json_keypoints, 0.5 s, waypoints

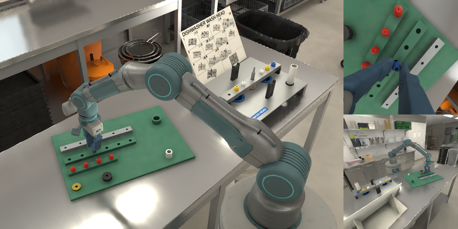R 608 419 60, 10 3 -99, 94 33 10, 20. Base. Camera -420 552 1041, 70 -32 -64, -42 -91 1
{"arm": {"points": [596.3, 416.0, 179.9, 589.2, 412.7, 58.5, 626.6, 425.8, 62.5]}, "base": [0.0, 0.0, 0.000]}

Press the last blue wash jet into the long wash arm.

{"arm": {"points": [597.1, 371.7, 193.2, 599.2, 371.7, 72.8, 618.1, 378.3, 74.8]}, "base": [0.0, 0.1, 0.000]}
